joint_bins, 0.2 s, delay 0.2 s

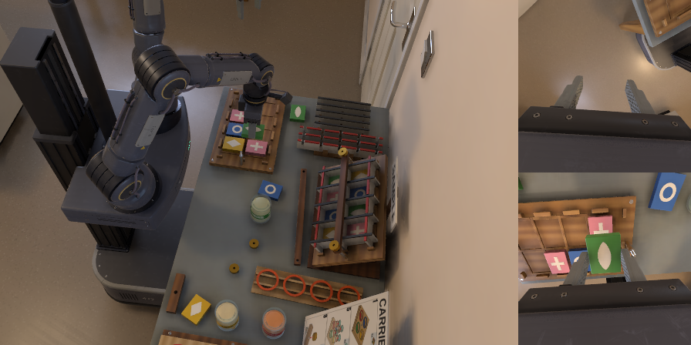R joints -49 43 -9 93 -10 62 49, 382 65 127, -4 -5 -100, -2 -100 5, 48. L joints 23 1 -11 95 -17 74 -71, 321 473 223, 0 0 -100, -64 -77 0, 65. Torso joints 467. Base. Camera 482 -830 1245, -5 55 -83, 99 11 1

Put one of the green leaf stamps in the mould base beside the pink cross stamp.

128 144 128 121 129 120 133 89 128 128 128 128 128 128 128 151 128 128 128 128
